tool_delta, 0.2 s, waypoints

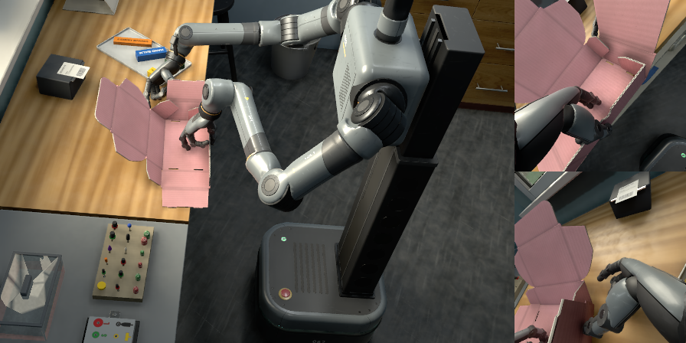R -157 1292 1428, 24 45 -86, -89 45 -1, 52, tips 16 0 123, 28 93 125, 6 43 75, -13 40 67. L -4 1294 1261, 39 92 -9, 90 -40 -19, 53, tips 26 -39 123, 29 -106 123, 6 -112 122, -12 -32 90. Base. Camera 2095, 8 74 67, 99 -11 0

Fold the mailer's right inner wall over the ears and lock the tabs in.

R512508525523491492498t502502501i500500500m500500499r500500500 L496496519491500500485t500484494i500500501m500507504r500500500 B500500500
